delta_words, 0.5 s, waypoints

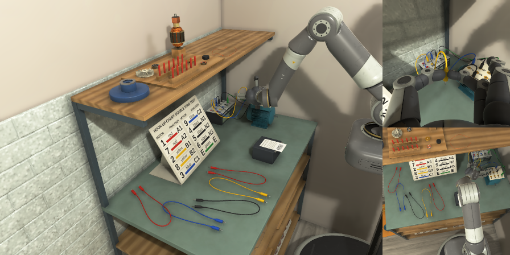R 269 661 1496, -21 33 92, 98 7 20, 3, tips 0 -14 158, 30 100 174, 0 12 160, -30 100 174. Base. Camera 910, -3 49 87, 100 6 0

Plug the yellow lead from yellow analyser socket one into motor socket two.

R right 61 up 7 away 89 tipaway 8 cw 16 tipright 8 close 3t500516490i500496501m500475482r500495502 B500500500
